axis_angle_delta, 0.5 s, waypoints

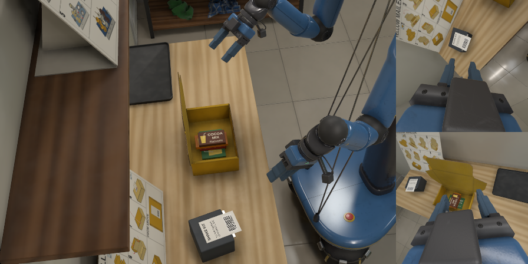R 550 -118 338, 78 21 -59, 26 -97 0, 67. L 541 379 305, 58 -13 -80, -81 -21 -55, 35. Base. Camera 889 1161 1580, -11 -61 -78, -96 28 -8

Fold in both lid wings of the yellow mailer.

right position: 0.0 -0.2 0.0; rotation: 0.97 0.15 -0.22 0.1
left position: 0.0 -0.2 0.1; rotation: 0.99 0.04 0.11 0.1
base: 1.7 7.5 -9.8
